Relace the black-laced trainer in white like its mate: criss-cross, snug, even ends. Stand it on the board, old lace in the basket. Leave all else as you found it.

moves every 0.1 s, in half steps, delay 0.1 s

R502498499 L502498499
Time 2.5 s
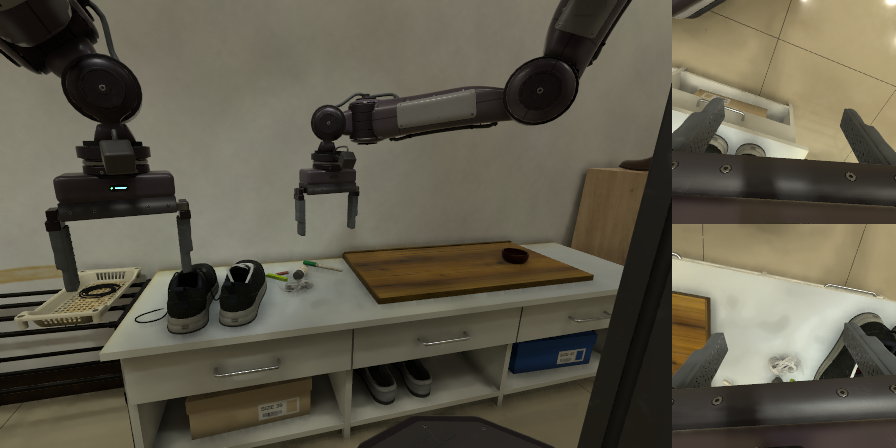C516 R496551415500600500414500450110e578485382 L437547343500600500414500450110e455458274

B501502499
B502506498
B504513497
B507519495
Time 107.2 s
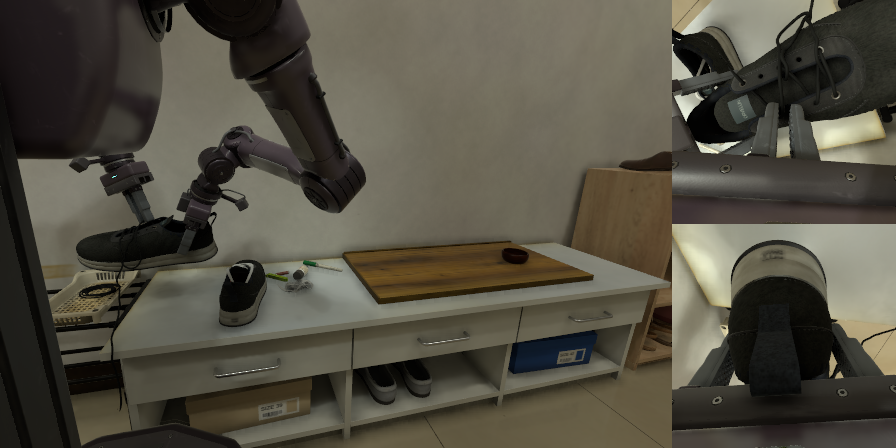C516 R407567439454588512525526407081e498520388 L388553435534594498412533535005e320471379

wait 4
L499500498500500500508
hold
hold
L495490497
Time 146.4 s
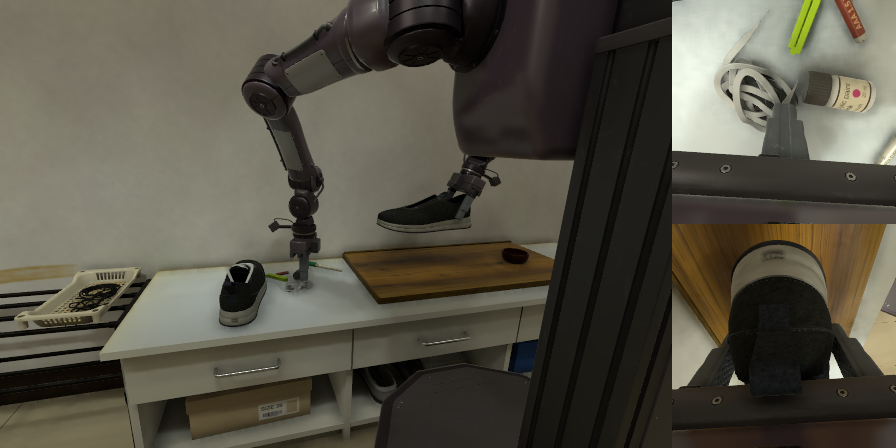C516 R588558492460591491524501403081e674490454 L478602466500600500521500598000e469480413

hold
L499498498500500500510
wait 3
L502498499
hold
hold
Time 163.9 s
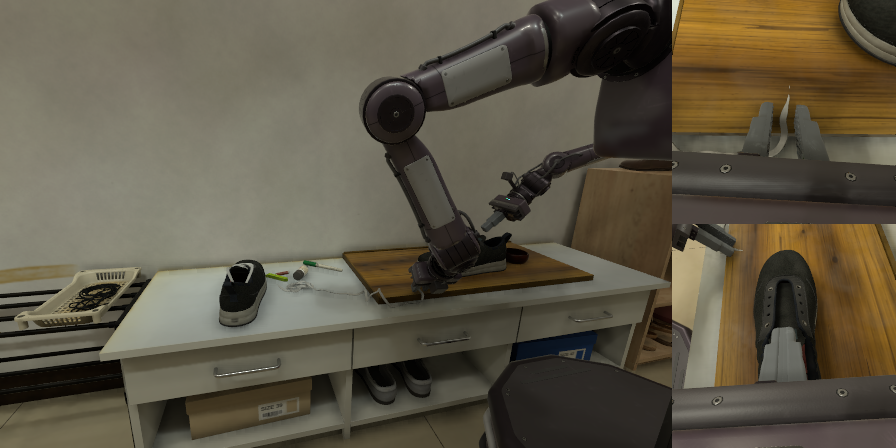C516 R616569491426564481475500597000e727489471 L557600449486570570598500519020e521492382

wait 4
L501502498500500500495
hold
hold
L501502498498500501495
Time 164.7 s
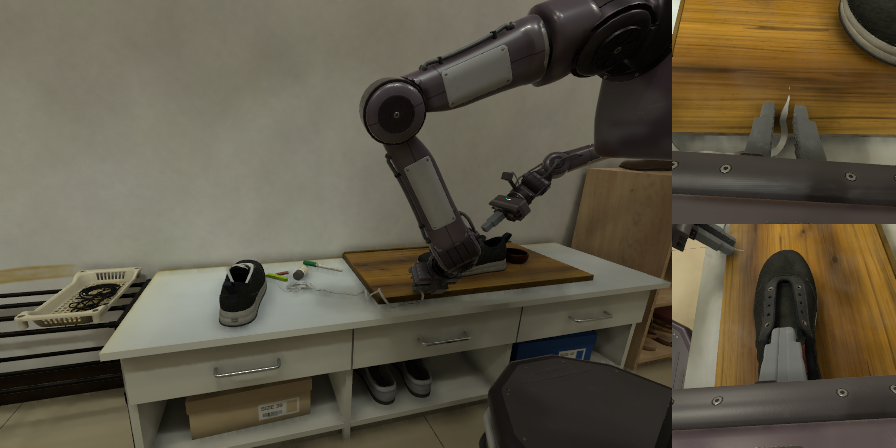C516 R616569491426564481475500597000e727489471 L557600449486570570598500519015e521492382

L501502498498500501495
L501502498498500501496
hold
L499502498500500500497
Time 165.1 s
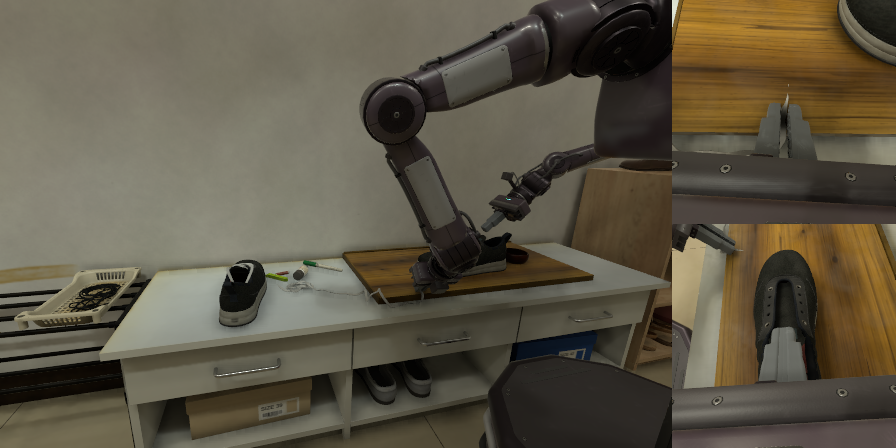C516 R616569491426564481475500597000e727489471 L557600449486570570598500519006e521492382

hold
hold
hold
L498502499498500501497
hold
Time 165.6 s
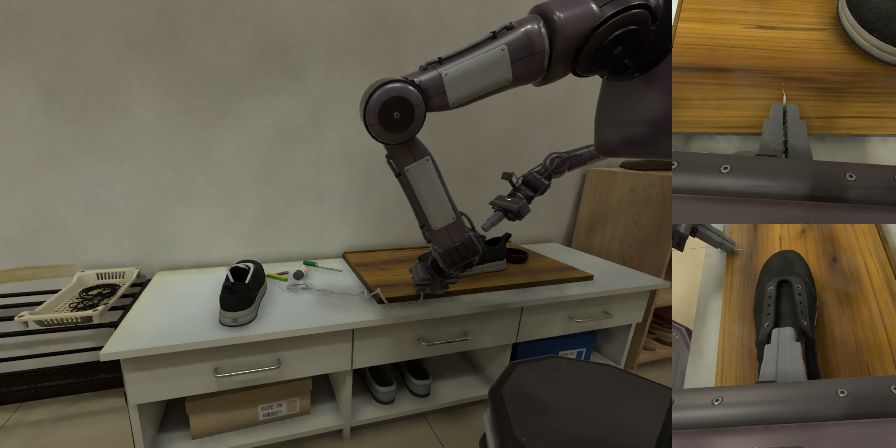C516 R616569491426564481475500597000e727489471 L557600449487570570598500519000e521492382

hold
L499502498
L499500498500500500515
L499498498
hold
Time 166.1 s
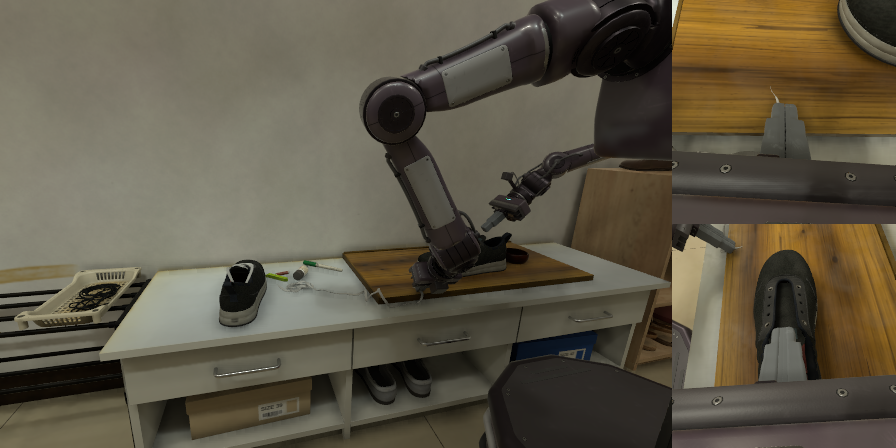C516 R616569492426564481475500597000e727489471 L557600449487570570598500519000e521492382

L499496498
L500488494
L504474486
L508462471
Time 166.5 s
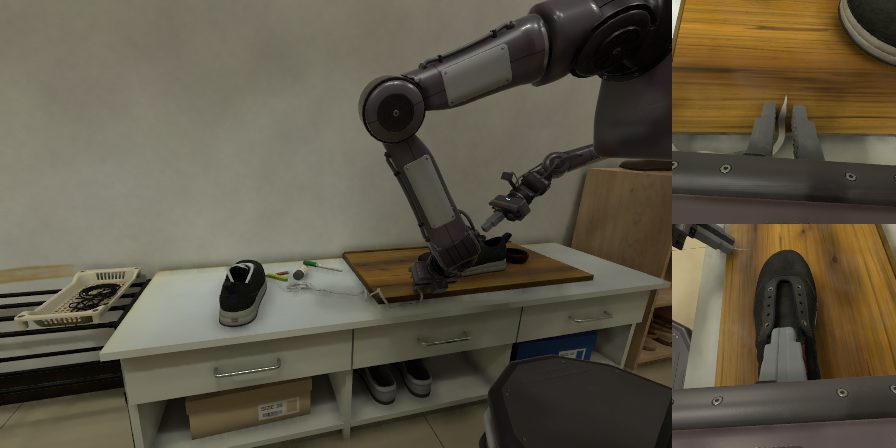C516 R616569492426564481475500597000e727489471 L557598448487571570598500519015e520490380

L510456455
L508464458500500500503
L505482480
hold
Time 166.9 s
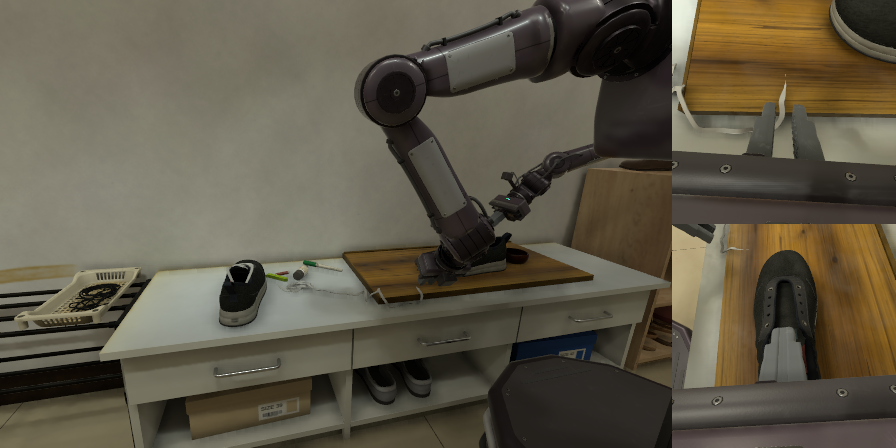C516 R616569491426564481475500597000e727489471 L559590440487571569598500519015e518485374

hold
L502500499500500500503
L502498499
hold
hold
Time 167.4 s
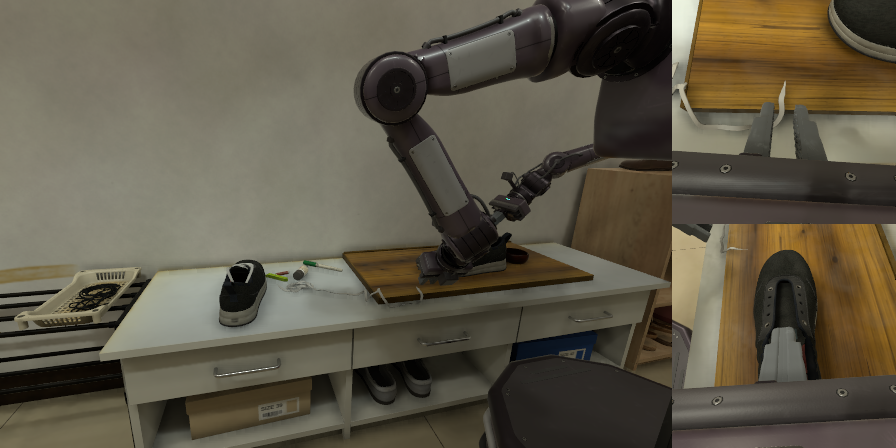C516 R616569491426564481475500597000e727489471 L559590440487571569598500519018e518485374

hold
L496514516
L491530532501502502503
L492536538
L493534531
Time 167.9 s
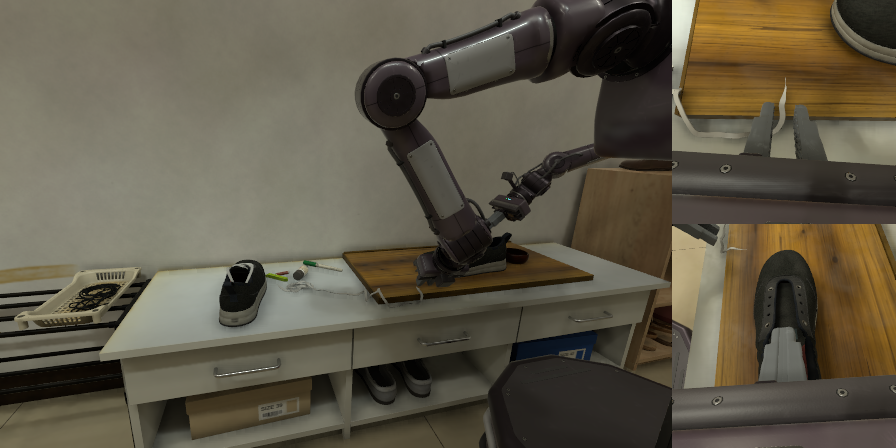C516 R616569491426564481475500597000e727489471 L557595445487570570598500518018e520489378

L495524518
L499516504
L502510499
hold
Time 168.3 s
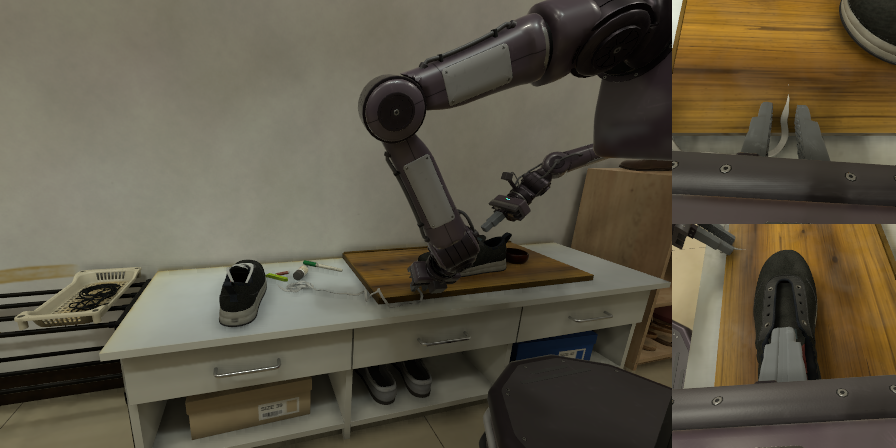C516 R616569491426564481475500597000e727489471 L556600449487570570598500518021e521492381

L501502498500502500497
hold
L499502498498500501500
hold
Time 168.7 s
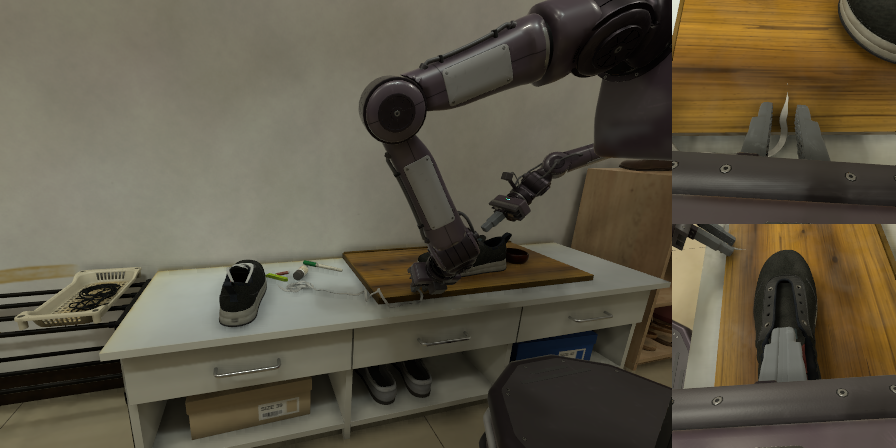C516 R616569491426564481475500597000e727489471 L557600449488570570598500517021e521491381

hold
L499502498500500500497
hold
L501502498498500501497
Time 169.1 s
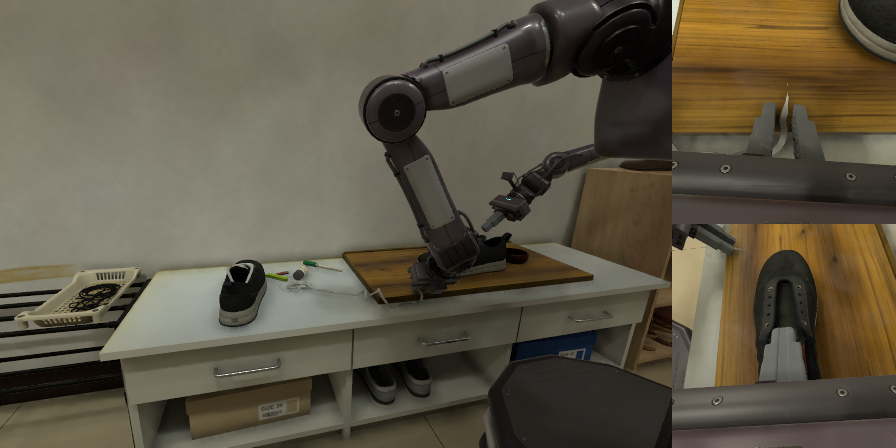C516 R616569491426564481475500597000e727489471 L557600449488570570598500518015e521491381

hold
L501502498500500500497
hold
L501502498500500500497
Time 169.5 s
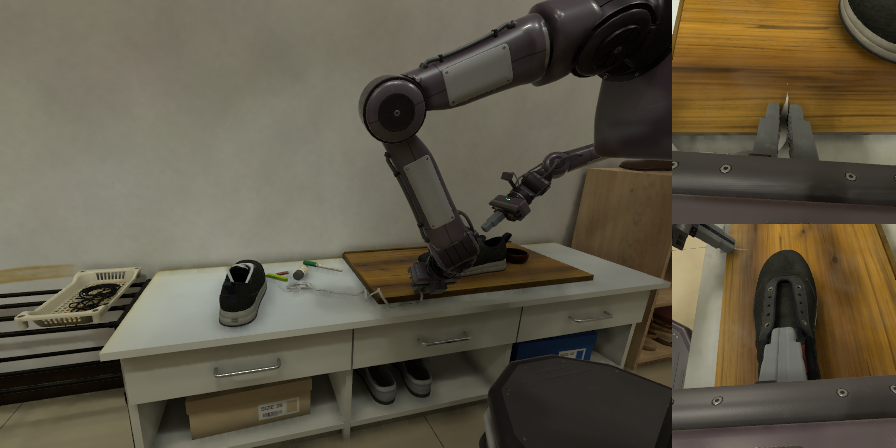C516 R616569491426564481475500597000e727489471 L557600449487570570598500518008e521492381

hold
L501502498
hold
hold
R500498500 L501474498
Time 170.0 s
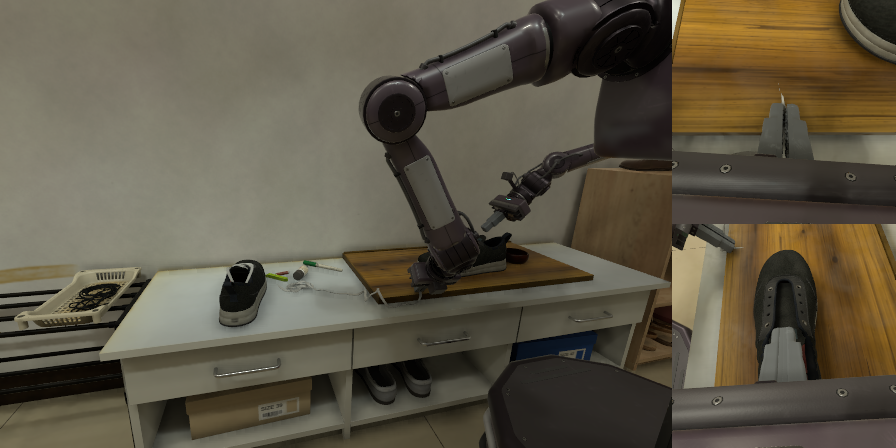C516 R616569491426564481475500597000e727489471 L556600449487570570598500518002e521492381

L504446499498502499500
L513434509491502492500
L525438515483504484500
L536446523476508476500
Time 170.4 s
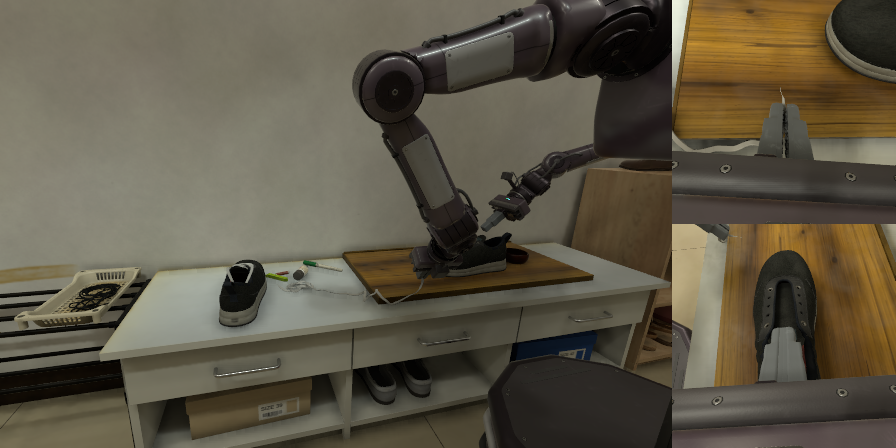C516 R616569492426564481475500597000e727489471 L559587450493576565599495516002e517481374

L543452525473510471500
L545454526468510468500
L551452533462512463500
L557454538458512458500
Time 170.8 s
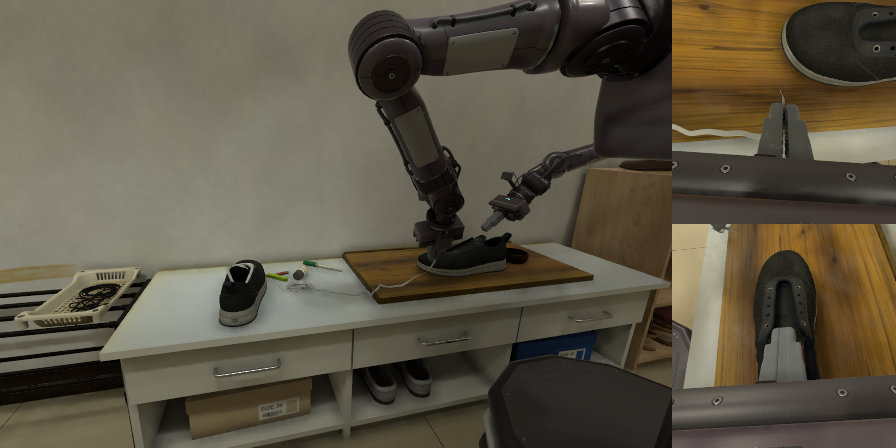C516 R616569492426564481475500597000e727489471 L569577457518587545596474512002e516475376

L556462540457512459500
L553472545457512459500
L552480549457512459500e524514616
L549488546462512463500e533516611
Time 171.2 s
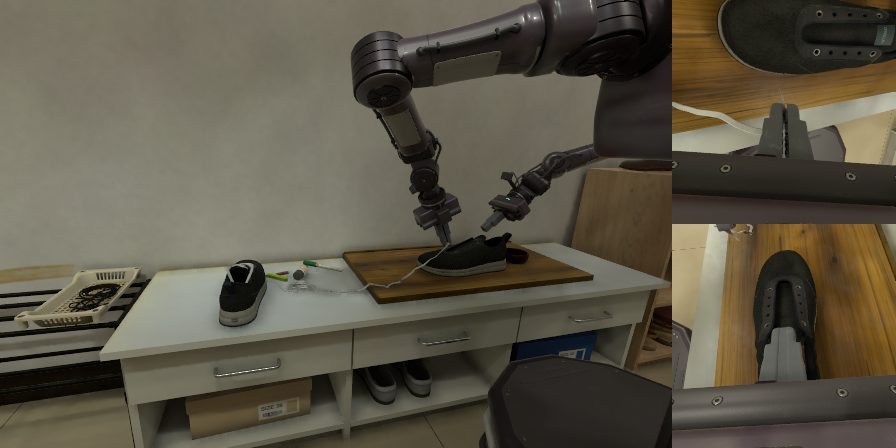C516 R616569492426564481475500597000e727489471 L581571466549586513585449516002e519477396

L536500537476508474500
L526516526487504485500
L516528520
L511528516
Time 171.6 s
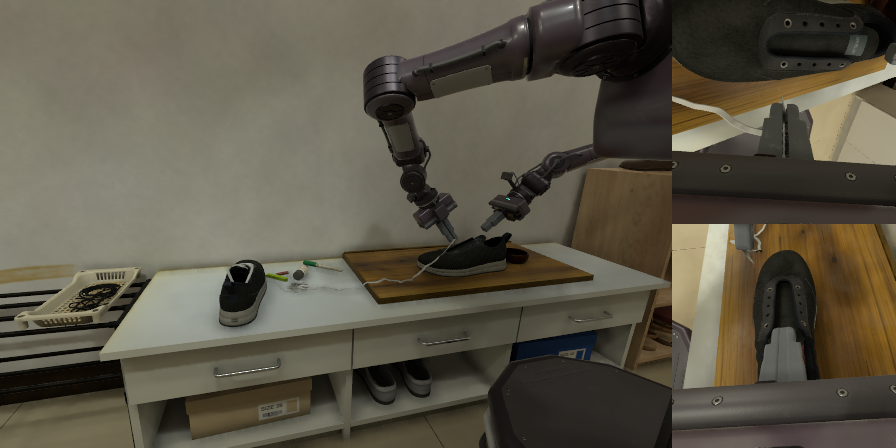C516 R616569492426564481475500597000e727489471 L587574474560580501578441520002e525481410

L504516505
hold
hold
L502498499
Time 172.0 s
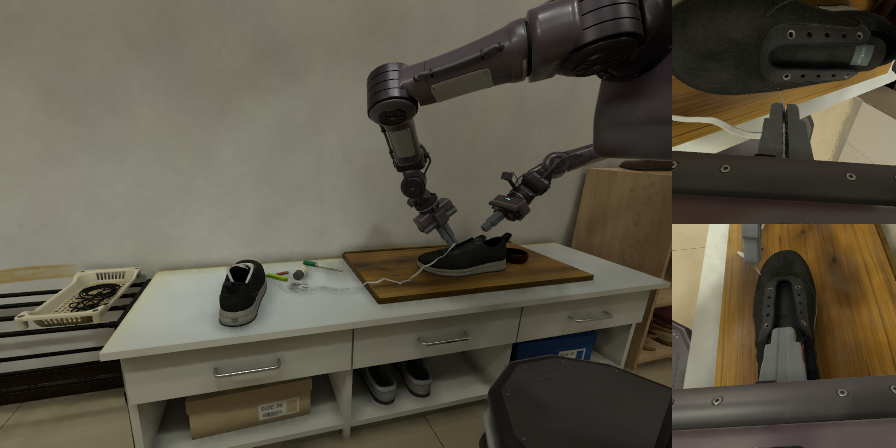C516 R616569492426564481475500597000e727489471 L587576474560580501578441520002e526482411

hold
hold
L502498499
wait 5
L511496503
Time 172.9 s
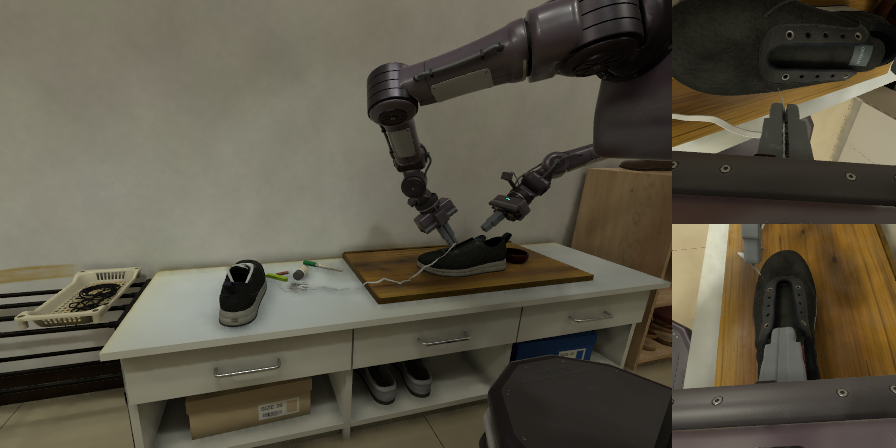C516 R616569492426564481475500597000e727489471 L588576475560580501578441520002e526483411

L518494505
L513496502
hold
L503502503
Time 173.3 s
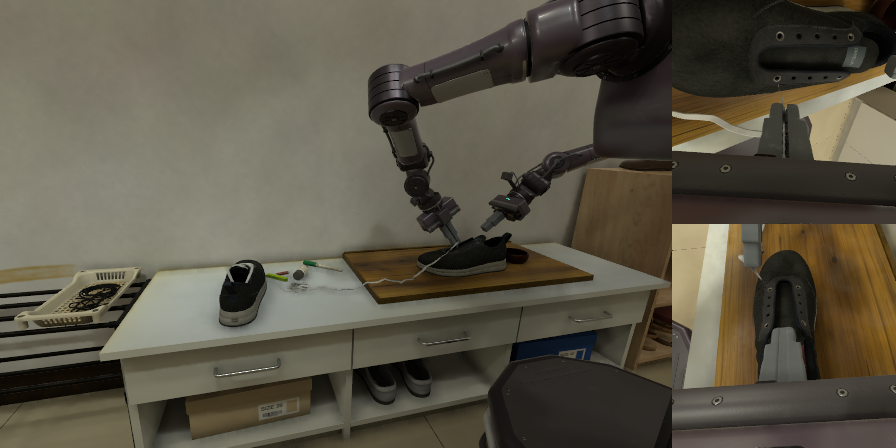C516 R616569492426564481475500597000e727489471 L590576475560580501578441520002e526483412

L502508506
L502510508
L502508506
L501504502
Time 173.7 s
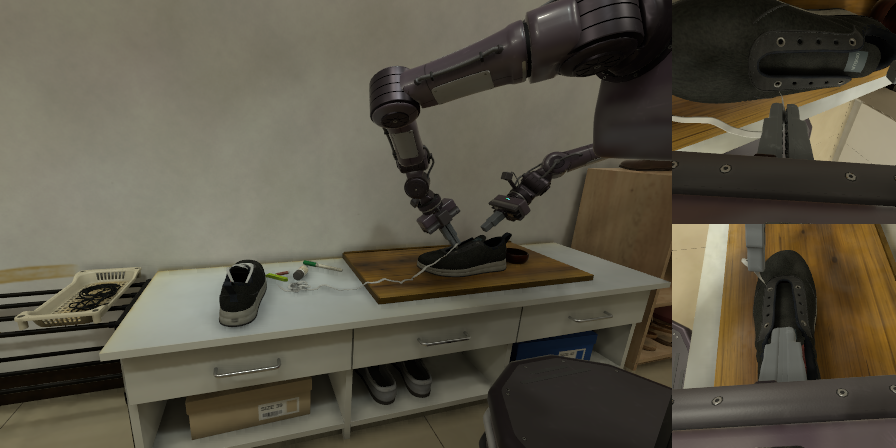C516 R616569492426564481475500597000e727489471 L590577477560580501578441520002e528484414

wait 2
L502498499
hold
R495504497503502489500 L502498499500500500497
R489512497506502471500
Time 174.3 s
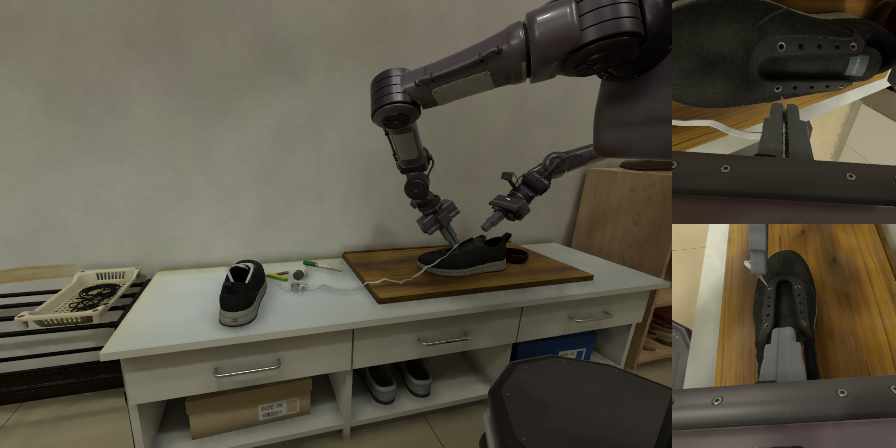C516 R616569492426565481475500597000e726489472 L590578477560580501578441520002e528484414

R486516494511500459500
R486516496512500457500 L499500498500500500505
R488518495510500457500 L499500498500500500490
R491520496510500462500
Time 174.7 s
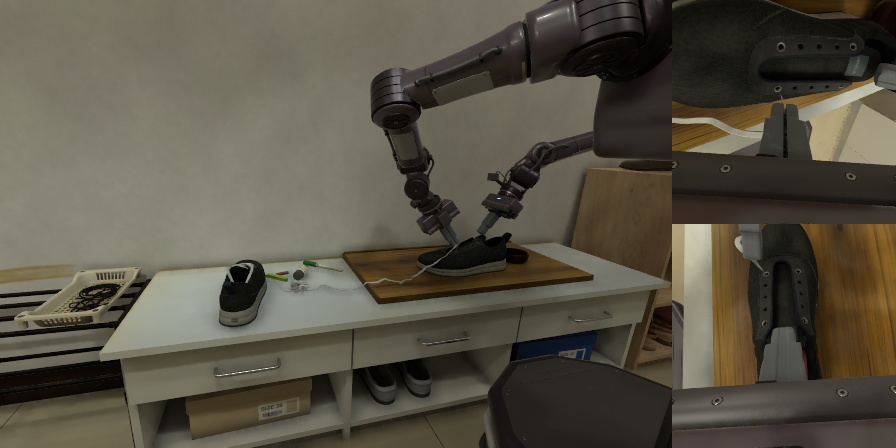C516 R613573491449585487476500597000e711484477 L590578477560580501578441520001e528484414

R498524499509500472500
R502530501504500486500
R507536502 L502498499500500500505
R508538500 L502498499500500500490
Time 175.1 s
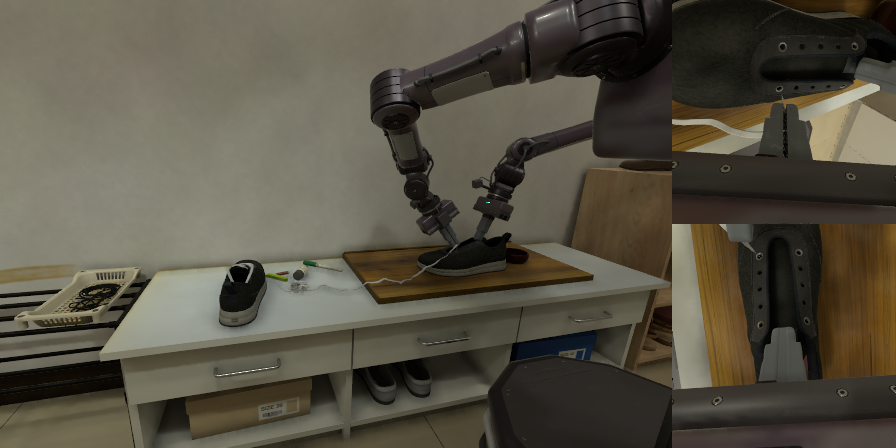C516 R612579491464593491476500597000e702484478 L590578477560580501578441520001e528484414

R508536500 L502498499506506505500
R508538500 L502502499513518515500
R506528500 L502502499518526520505
R504512499 L504500499521528521500
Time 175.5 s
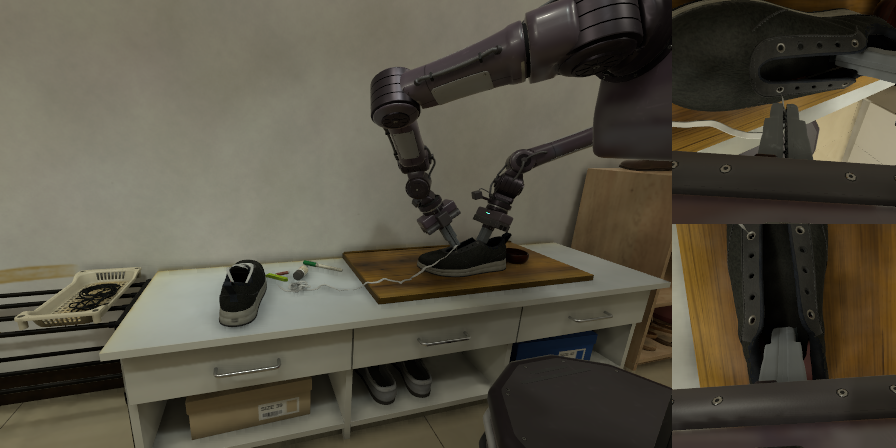C516 R613588491464593491476500597000e701488477 L591578477555584501583446509002e528482416

L503502497521528521500
R502498499 L502502499521528521500
L502500499518528520500
L502500499518526518500
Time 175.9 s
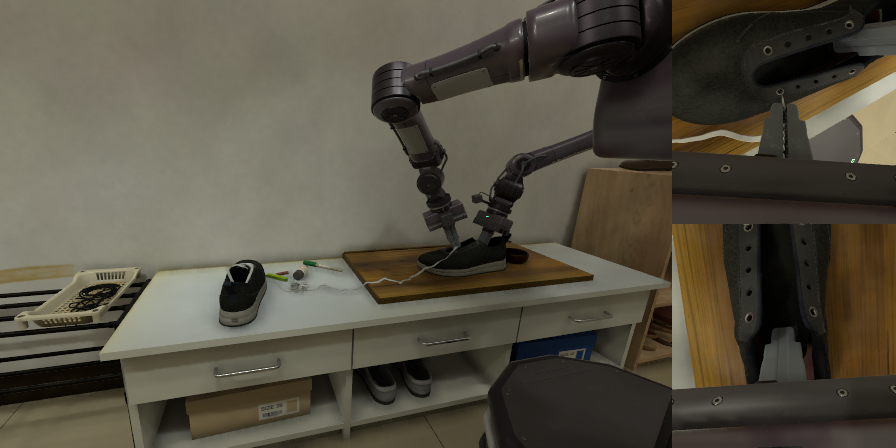C516 R613588491464593491476500597000e701488477 L591579477541591504590460482002e529480418

L501502498518522518500
L501500498518522518500
L501500498519518513500
L504502499523508508500
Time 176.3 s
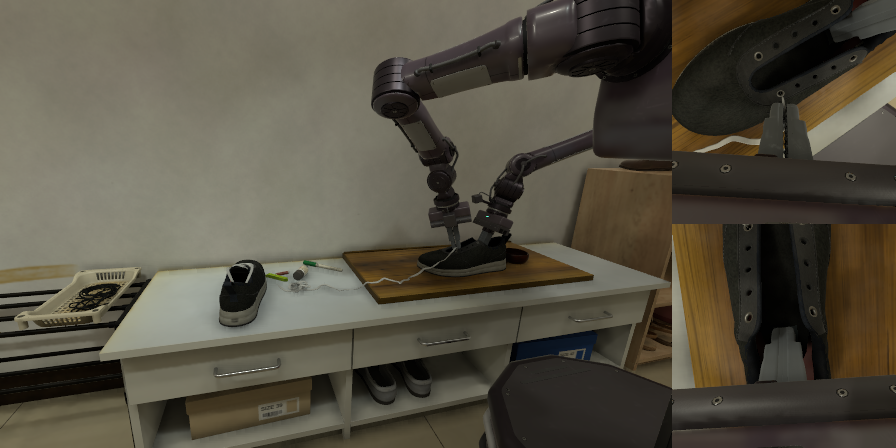C516 R613588491464593491476500597000e701488477 L591579477530595510589476462002e529478418

L504504499527500500500
L503506497530494495500
L501506498531490493500
L502504499531490493500
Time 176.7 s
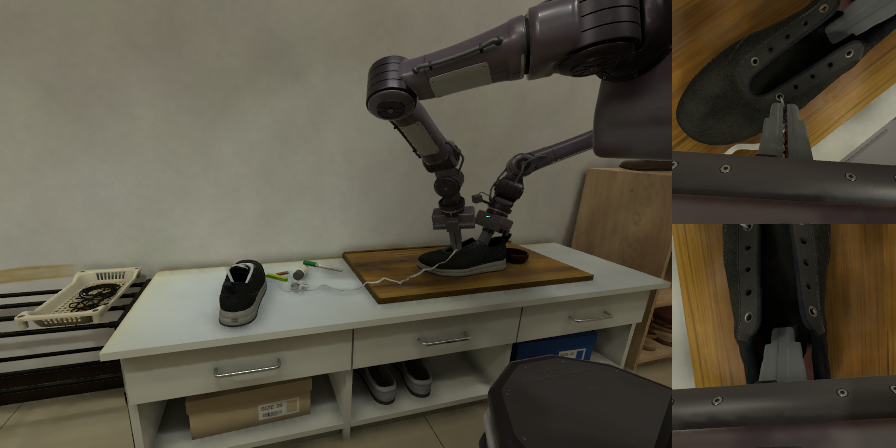C516 R613588491464593491476500597000e701488477 L591581477530590530590484458002e524481408

L502502501526492495500
L504502505515494495500e499508490
L503504510506496498500
R502500499 L504504513
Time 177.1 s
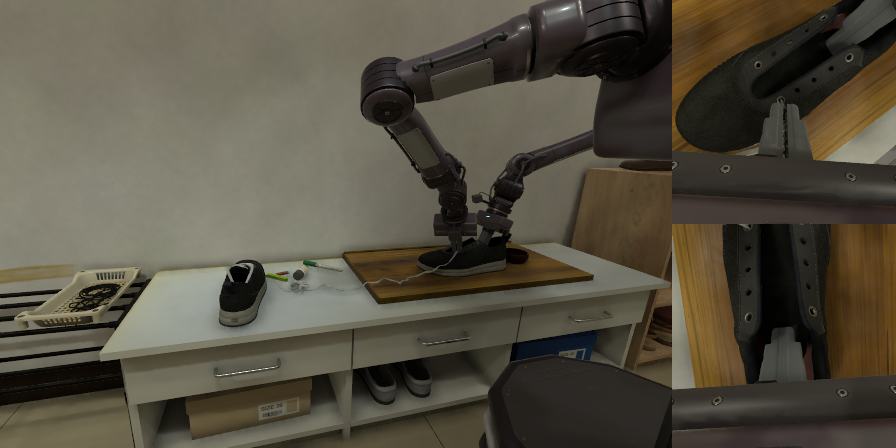C516 R613588491464593491476500597000e701488477 L592582478531583546591487461002e522482404

L506504513499498502500
L504504513
R499490498 L505502509498498501500
R498472499 L503500503
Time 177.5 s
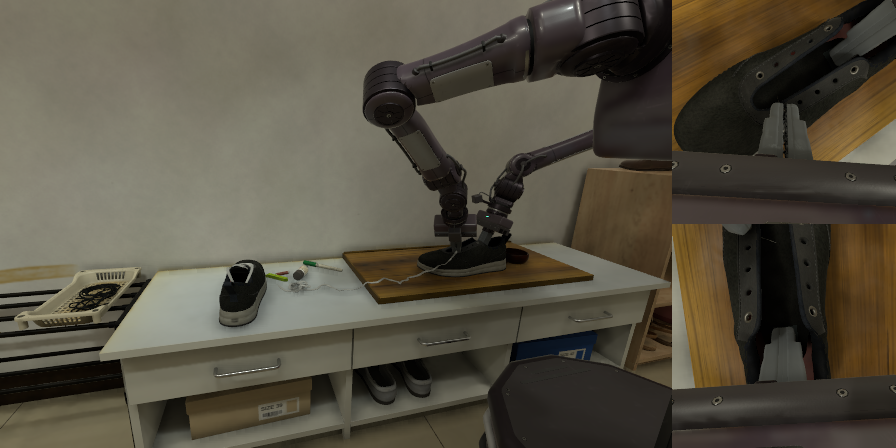C516 R613588491464593491476500597000e701488477 L592583481530584545592488463002e524483407

R495458497
R493456496
R493458496
R495458497
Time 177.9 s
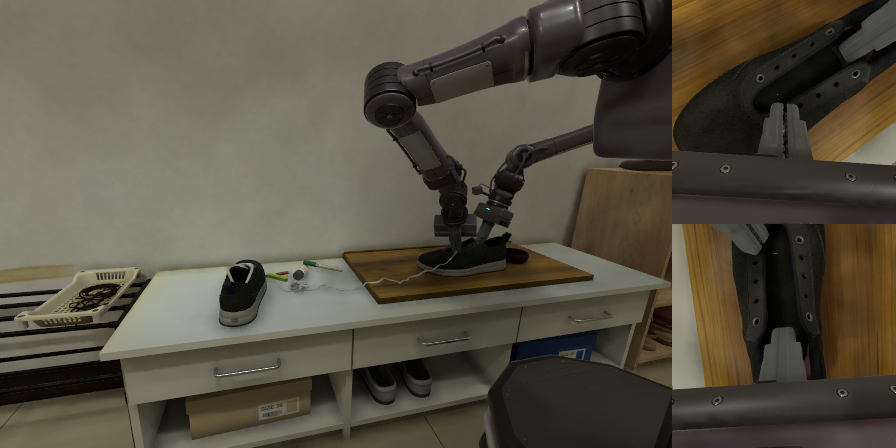C516 R612580491464593491476500597000e703484478 L592583481530584545592487463002e524483407

R498466499
R499484498
hold
hold
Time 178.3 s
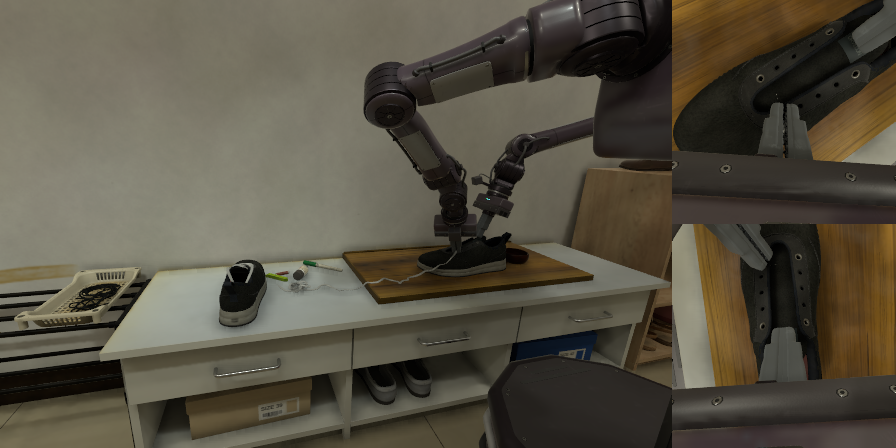C516 R611575490464593491476500597000e703482479 L592583481530584545592487463002e524483407

R495496497495500518500 L502498499500500500510
R489492497492500536500
R491490496490500543500
R491490496490500543500
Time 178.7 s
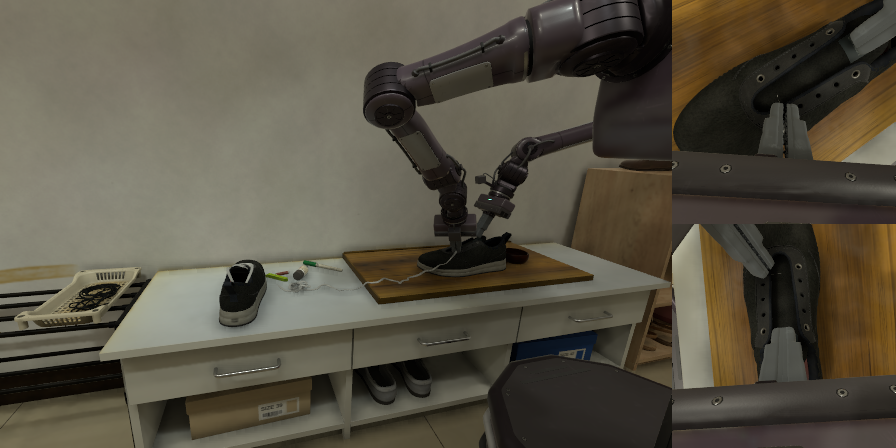C516 R610574490449585487476500597000e713486476 L593583481530584545592487463011e524483407

R491490496490500543500
R491490496490500538540 L499498498
R496492499495500524500 L496490495
R499496498 L493480492498500501500
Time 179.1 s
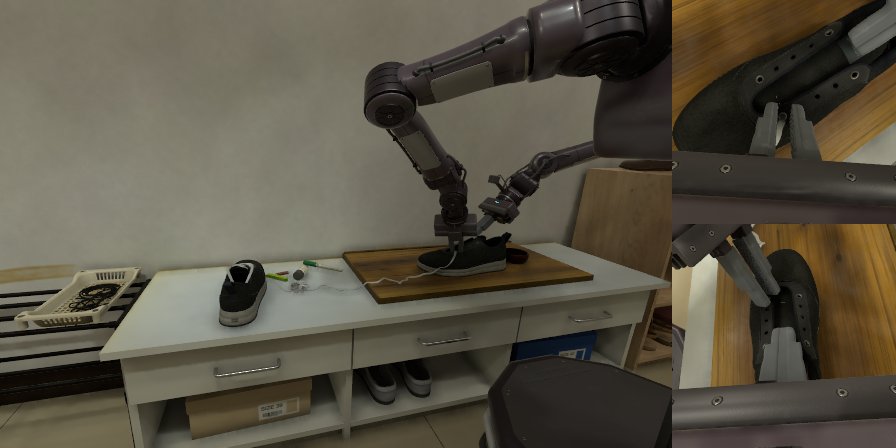C516 R608572490427566481476500597000e720492472 L593583481530584545592487463012e524483406

L494482493489492497500
L498490499479482494500
L499496504474476491500
R502500499 L500498506471474492500
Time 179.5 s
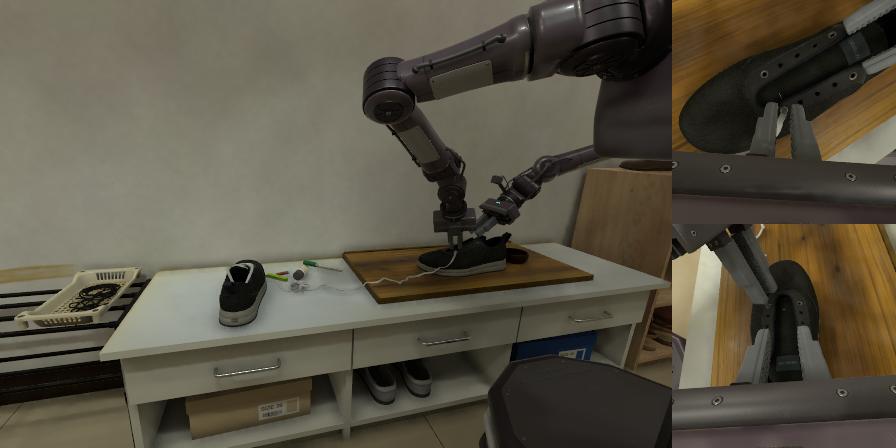C516 R607572490426564481476500597039e720492472 L591580481529588538594481473012e524482408

R502508499 L500498506470474490500
R502516499 L500498506470474490500
R499518498 L500498506470476490500
R499516498 L502496508470476490500
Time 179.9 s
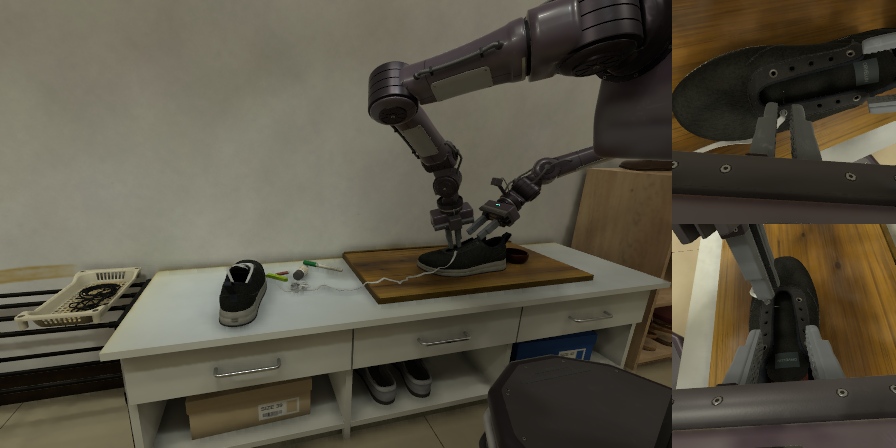C516 R608574490426564481476500597040e719494472 L591580482530593523595470498012e528482415

R501510498 L502498508471474492500
L502498508472476491500
L501498504482486495500
hold
